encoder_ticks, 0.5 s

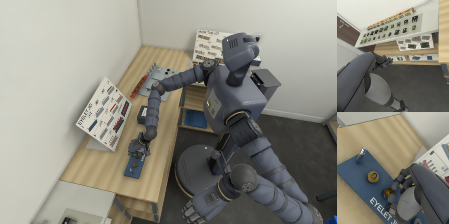R joints 70 5 -91 81 38 -80 87, 556 69 40, -8 2 -100, 99 -9 -8, 3, tips 18 33 107, 19 58 108, 7 44 64, -10 41 58, -21 41 52. L joints 127 111 -91 136 -98 94 -144, 328 442 316, 0 0 -100, -97 -26 0, 96, tips 15 12 123, 21 -106 124, 4 -106 125, -13 -107 122, -28 -104 102. Torso joints 698. Base. Camera 475 560 990, -13 -64 -76, -98 17 2
2839,2110,1009,2975,2475,1134,3042,3,18,33,107,19,58,108,7,44,64,-10,41,58,-21,41,52,3496,3312,1017,3591,933,3123,411,96,15,12,123,21,-106,124,4,-106,125,-13,-107,122,-28,-104,102,698,0,0,2048

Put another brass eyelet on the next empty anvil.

2835,2106,1007,2965,2475,1138,3037,0,19,36,104,20,53,106,7,44,64,-10,41,58,-20,41,53,3496,3312,1018,3591,933,3123,411,96,15,12,123,21,-106,124,4,-106,125,-13,-107,122,-28,-104,102,698,0,0,2048
